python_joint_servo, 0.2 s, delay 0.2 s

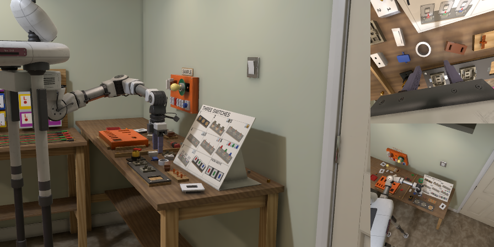R joints 3 106 94 103 75 83 -84, 533 -408 931, 0 0 -100, -34 -94 0, 57. Torso joints 610. Base. Camera -575 -1770 1348, 67 72 -17, 73 -68 1
arm.servo_j([0.047, 1.852, 1.634, 1.790, 1.310, 1.448, -1.469])
arm.gripper.move(0.057)
torso.move(0.610)
base.move(0.000, 0.000, 0.000)

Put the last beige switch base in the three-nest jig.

arm.servo_j([-0.129, 1.836, 1.634, 1.741, 1.321, 1.462, -1.241])
